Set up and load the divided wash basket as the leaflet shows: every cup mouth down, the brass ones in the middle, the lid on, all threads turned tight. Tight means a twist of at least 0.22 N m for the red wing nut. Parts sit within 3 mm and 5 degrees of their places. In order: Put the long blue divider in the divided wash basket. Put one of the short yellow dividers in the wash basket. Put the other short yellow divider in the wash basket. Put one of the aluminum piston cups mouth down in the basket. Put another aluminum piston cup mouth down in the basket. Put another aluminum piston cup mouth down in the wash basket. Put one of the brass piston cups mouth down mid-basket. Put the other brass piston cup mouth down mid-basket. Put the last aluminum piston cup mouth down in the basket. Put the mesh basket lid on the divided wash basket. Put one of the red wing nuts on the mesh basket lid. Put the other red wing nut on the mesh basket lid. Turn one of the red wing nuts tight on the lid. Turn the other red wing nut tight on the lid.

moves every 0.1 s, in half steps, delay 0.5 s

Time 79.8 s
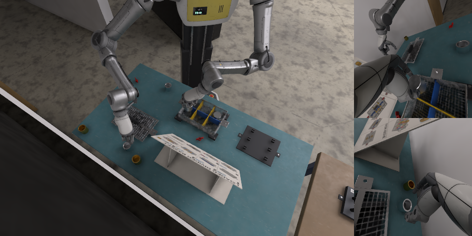C560 R427727346474596490542502409039t512512634i516589636m507547580r489544571e402662456 L509720394500600500598500521023t514475634i515421635m507452568r489453560e608684442

Lt505465488
Lt505465488
R502498502i500498500 L502500502t505465488
R496510500t500499500i501500500 L502516500t505465488
R492522499t500507500i501493500m500500499r500500499 L502534498502500500500t505465488
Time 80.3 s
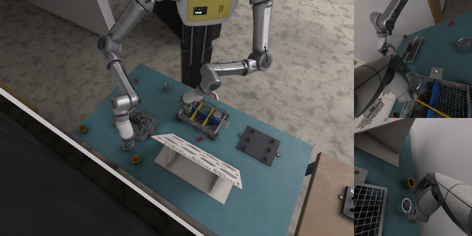C560 R426731345472595487542500409039t512512634i516589636m507547580r489544571e404665456 L509723395500600500598500521023t514475634i516421635m507452568r489453560e608685443

R492530499t500500501i500499500m499500500r500500501 L502546498t505465488
R494530499t500502500i499496500r500500501 L502550500t505465488
R494526499t500501500i499495500 L502548502t505465488
R494518499t500502500i500495500 L502540504t505465488
R498508500t500503500i500494500m501500500 L502526502t505465488
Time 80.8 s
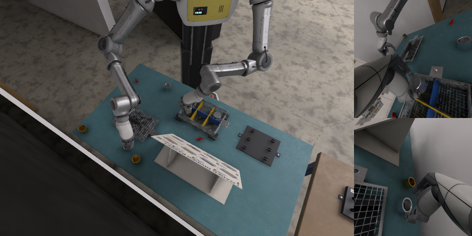C560 R425734344472595487542500409037t512513634i517586636m507547580r489544571e405666456 L509727394500600500598500521023t514475634i516421635m507452568r489453560e607685443

Rt500504500i500494500 L502516502t505465488
Rt501504500i500494500 Lt505465488
Rt500499500i500499500 Lt505465488
Rt501513498i502486497m500500499r500500498 L500500502500500498500t505465487
Rt502527494i504473492m500500496r500500497 Lt505465487
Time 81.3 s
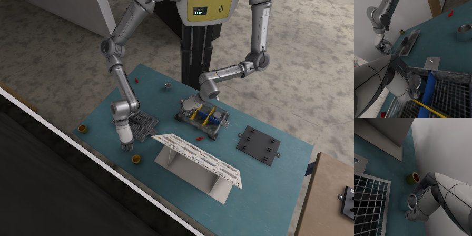C560 R423741343472595487542500409031t513516634i516580636m506547580r489544572e407668455 L509739394500600501598500521023t514475634i516421635m507452568r489453560e606687446

Rt503537489i505466487r500500497 Lt505465488
R502494502t503536489m500500496r500500497 Lt503474492i504526492
R502476504t504537489i505465486m500500497r500500497 L502498504500498500500t501491498i501509498
R503454508502502498500t503536489m500500497r500500497 Lt500501500i500499500
R509436529515510490500t503536489m500500497r500500497
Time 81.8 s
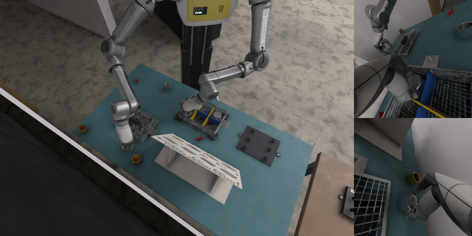C560 R423741343472595487542500409026t513519634i517575635m507547578r489544570e407669455 L509740394501600501598499521023t514475634i516422635m507452568r489453560e605687446

R518428554528518483500t503536489m500500497r500501497 L502498502500502500500
R522426572540522480500t503536489m500500497r500501497 L502498502500500500500t500499500i500499500
R524430578546526477500t503536489m500500497r500501497 L502494502t500502500i500498500
R528438573548528475500t503536489m500501497 L502478502t499506500i500495500m500501504r500501503
R531450569549530473500t503536489r500501498 L502460502498502500500t499504500i500497500m500501506r500502505e501494492
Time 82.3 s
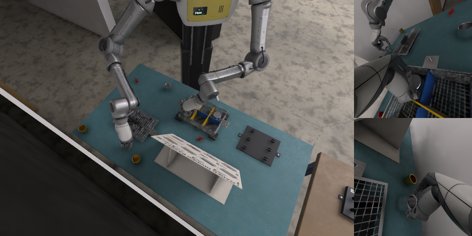C560 R424733346474596492539502408025t514520634i516575635m507547573r489544565e403664456 L509740394501600501598499522026t514478634i515419635m507452568r489453560e605688447

R533462563549530473500t503536489m500501499 L502446502498504502500t499505500i500496500m500501507r500501506e503492488
R534472559549528473500t503536489r500502499 L507436505496504504500t500504500i501496500m500500506r500501506
R536478554549528473500t503536489 L526432515490514517500i501498500m500500505r500501505
R538484552548528475500t503536489 L547434527483524530500t500501500m500500504
R542488550548530475500t503536489 L556444536478528539500r500501502
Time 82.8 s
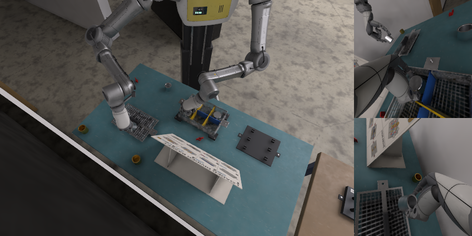C560 R432716367499594533520532408025t514520634i516575635m507548568r489545561e395651456 L509736394501600500598499522032t513482634i515415635m507453572r489454563e606687446

R544492550548530475500t502536489 L554454538476530541500
R542496550547528473500t502536489 L540458536476530541500
R542498550547528473500t502536489 L526460535476530541500
R544500550547530473500t502536489 L516460535476530541500e565466505
R550500551547530473500t502536489e509522511 L510460533478532541500e548468499
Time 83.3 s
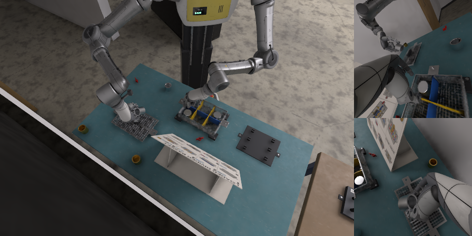C560 R443711382533569565509566425025t514520634i516575635m507548568r489547560e395650453 L516718398480597489598520505037t513486634i516412635m507453579r489456570e623685450

R556496554548528475500t502536489 L501462530478532543500e524484499
R562492554548528475500t502536489 L493460529476530543500e497508510
R572488555547530473500t502536489 L479458530476530543500
R580482556547530473500t502536489 L463456530476532541500
R590478553544528475500t502536489 L444464526478530539500
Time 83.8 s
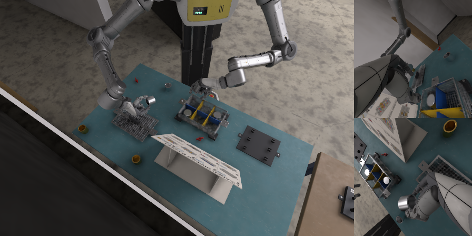C560 R456709396564525572513589457025t514520634i516575635m507548568r489547560e397655456 L521707407442579480581551470037t513485634i516413635m507453580r489457571e643678455

R591476547540524478500t502536489 L436472521480526534500
R574478534530518483500t502536489 L443490510488516521500
R551484525521514488500t502536489 L460506502497506508500
R530492513t501536489 L480506500
R511496507504502498500t501536489
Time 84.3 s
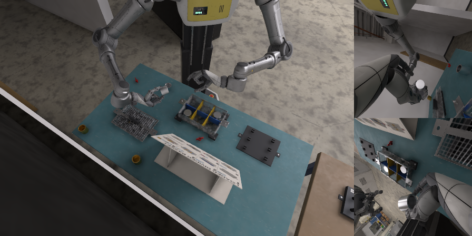C560 R477703409582480554528595492025t514520634i516575635m507548568r489547560e399663466 L512695415413547486545565439037t513485634i516413635m507453580r489457571e634685458

Rt501536489
Rt501536489
Rt501536489 L500498502i500502500
R502498502t501536489 L492498499500502502500t500501500i500501500
Rt501536489 L482498498500504504500t500494500i500508500m500500499r500500499
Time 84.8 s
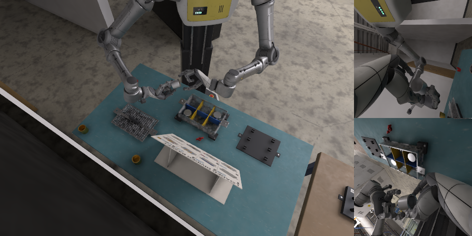C560 R489699414584464541537593504025t514520634i516575635m507548568r489547560e401667471 L502694416408537490534566433037t513485634i516413635m507453580r489457571e623689456

Rt501536489 L480502498t500501500i500501500m500500501r500500501
Rt501536489 L482504500t500498500i500503500r500500501e483498488
Rt501536489 L490502501t500498500i500504500e491496491
Rt501536489 Le495498494
Rt501536489 Lt501496500i500505500
Rt501536489 Lt501496500i499500500
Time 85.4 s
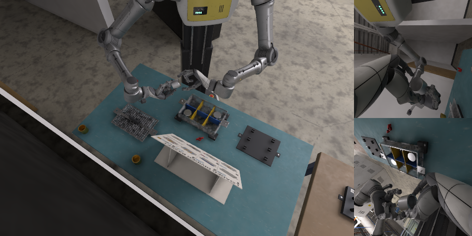C560 R489699414584464541538593504025t514520634i516575635m507548568r489547560e401667471 L499694415407536492532567432032t513483634i516417635m507453579r489457570e619689455

Rt500536489 Lt501496500i500499500
Rt500536489 Lt500499500i500503500
Rt500536489 Lt501487498i502517497m500500498r500500498
Rt500536489 Lt502474493i504530491m500500496r500500497
Rt500528493i505473491 Lt503465489i505536487r500500497
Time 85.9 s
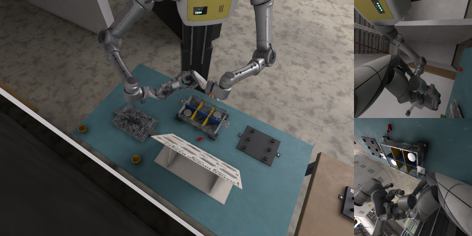C560 R489699414584464541538593504025t514520634i516575635m507548568r489547560e401667471 L497695415407536492532566432028t513480634i516421636m507453581r489457572e618689454

R500498502498502500500t500510498i502490498 Lt503466489m500500497r500500497
R500500502496502498500t500499500i499500500 Lt503465489i506535487m500500497r500500497
R500498502498500500500i499500500 Lt503465489m500500497r500500497
R500498502502498502500t500499500i499500500 Lt503465489m500500497r500500497
R500498502500500500500i500500499 Lt503465489m500500497r500499497
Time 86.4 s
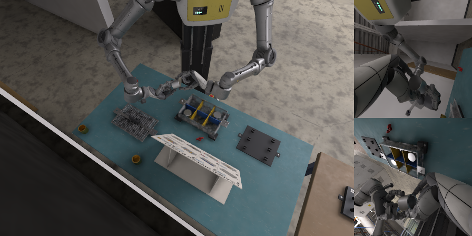C560 R489699414584464541538593504025t514520634i516575635m507548568r489547560e401667471 L497695415407536492532566432024t514478634i516423635m507453578r489456569e618689454

R498500502t500498500i501502500 L504498504t503465488m500500497r500499497
R482506500t499495500i500507500m500499504r500498503 L513494505t503465488m500500497r500499497
R461512494498498504500t499494500i501511500m500498507r500497507 L525488505500502500500t503465488m500500497r500499498
R439516470487492511500m500498508r500497507 L536482502499504494500t503466489m500499498
R422516446472488519500t500499500m499500507r500499506 L542474500497508486500t503466489m500499498r500498499
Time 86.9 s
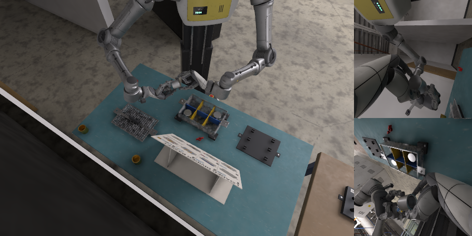C560 R489699414584465541537593504029t513518634i515578636m507548568r489547560e401667471 L497695415407536492532566432023t514477634i516423635m507453573r489456564e618689454

R416516428462484524500i500501500m499501505r500500504 L546462495493512477500t502466489m500499499
R419514422457480529500r500500503 L543454491493516471500t502465489e548430426
R429510421453480531500m500500502 L539454492492518467500t502465489
R439508422451480531500 L533462492490518465500t502465489
R450508427451480531500 L526490497490518465500t502465489
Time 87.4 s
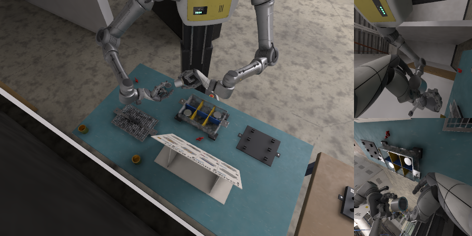C560 R478703409584472546532595498039t512512634i516589635m507546576r489544567e399663467 L503692415408539493533565431023t514477634i516423635m507452569r489455561e625686452

R458508430449480534500 L520518498490518465500t502465489
R465506433449480534500 L512530499492518467500t502465489
R471506435449480534500 L508534499492516467500t502465489
R473506434449480534500 L504536500490516465500t502465489
R475508434451480533500 L502536502490518465500t502465489
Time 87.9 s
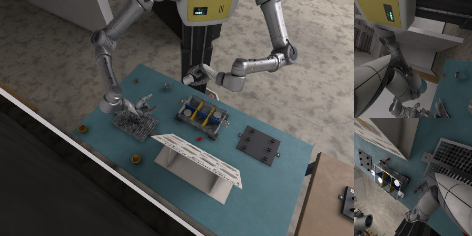C560 R457709389576516562511592463039t512513634i516589635m506547580r489544571e399656452 L514683413424565502539548421024t514477634i516423635m507452568r489453560e634667433

R477510432451480531500 L502536502490518465500t502465489
R480510428449478532500 L502540502490516463500t502465489
R481512420449478532500 L502544502490516463500t502465489
R485514415449480532500 L502548502490516465500t502465489
R490518405449482532500 L502556502490516465500t502465489
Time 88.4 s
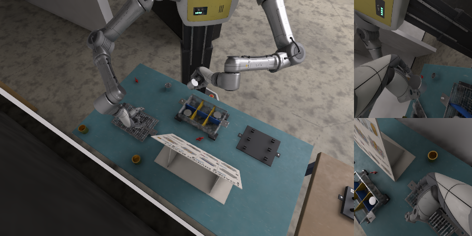C560 R446713370552564556497567426039t512513634i516589635m506547580r489544571e399653447 L517694412449586506538529412024t514477634i516423635m507452568r489453560e626657421

R499522396453482531500 L502562502490516467500t502465489e431486477
R504528401459484527500 L502558502493514473500t502465489
R505534415464486522500 L502550502494510481500t502465489
R505540451475492515500 L502538504497506490500t502465489
R504540485 L503524506t502465489
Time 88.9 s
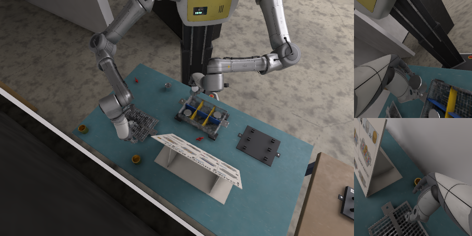C560 R439719346520594527500528404039t512513634i516589635m506547580r489544571e405656442 L519708412481598504529509405024t514477634i516423635m507452568r489453560e611651413

R504522502 L503510506498500500500t502465489
R504506504 Lt502465489
Lt502465489
Lt502465489
R502500502t500499500i500498500 L500500500t502465489
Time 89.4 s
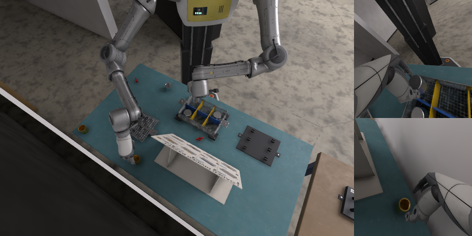C560 R437729324500600501509501400039t512513634i516589635m506547580r489544571e416664435 L520722411500600501521501402024t514477634i516423635m507452568r489453560e601652411

R502512502t500502500i500497500 L500514502t502465489
R502524502t500505500i501493500m500500499 L498532504t502465489
R502530502t500499500i500499500m500501500 L498544502t502465489
R502530502t500501500i500497500 L500548502t502465489
R502526502t500501500i499495500m500500501 L500544504t502465489
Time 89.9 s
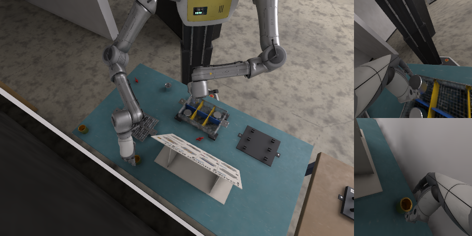C560 R437731324500600500509500400039t512513634i516589635m506547580r489544571e416665435 L520723411500600500521500402024t514477634i516423635m507452568r489453560e601652412

R502520504i500495500 L500538504t502465489
R500510504t501503500i500495500 L502526502t502465489
Rt501504500i500495500 L502514502t502465489
R502498502i499500500 L502504502t502465489
Rt501504500i500501500 Lt502465489
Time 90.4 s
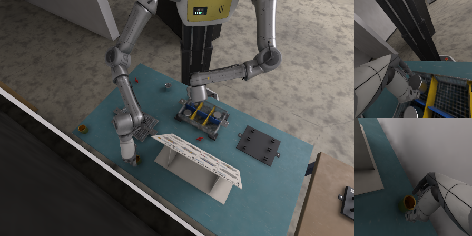C560 R437739324500600500509500400035t513515634i516584635m506547580r489544571e420668434 L519734412500600500521500402024t514477634i516423635m507452568r489453560e598658415

Rt501504500 Lt502465489
Rt500510499i501488498m500500499 Lt502465489
Rt502522495i503475494m500500496r500500497 Lt501465489
Rt503534490i505465488 Lt501465489
R502496504t503534489m500500496r500500497 Lt501465489
